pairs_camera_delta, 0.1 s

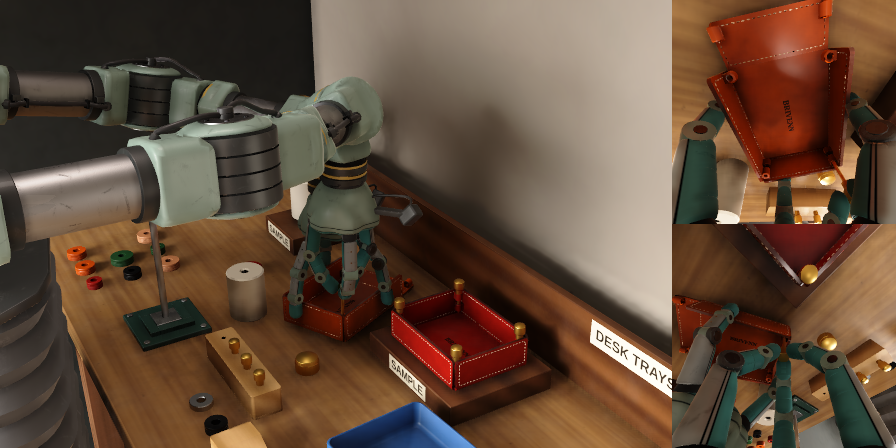R 8 81 1215, -1 91 42, -75 27 -61, 9, tips 0 -13 146, 11 6 146, -10 6 146. L -1 96 1308, 6 94 33, 95 5 -31, 129, tips 0 75 148, 58 -35 150, -64 -36 149. Base. Camera 686, -4 -90 -43

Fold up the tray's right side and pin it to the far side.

R: position x=+1 y=+2 z=+1 grip=-9 thumb thumb_x=+0 thumb_y=+10 thumb_z=-5 index index_x=-13 index_y=-9 index_z=-9 middle middle_x=+13 middle_y=-7 middle_z=-8 | L: position x=+0 y=+2 z=+3 rotation rx=-1.0 ry=-0.1 rz=+0.2 grip=-15 thumb thumb_x=-2 thumb_y=-24 thumb_z=+4 index index_x=-9 index_y=+16 index_z=+2 middle middle_x=+20 middle_y=+24 middle_z=+3 | base forward=+0 left=+0 turn_left=+0.0
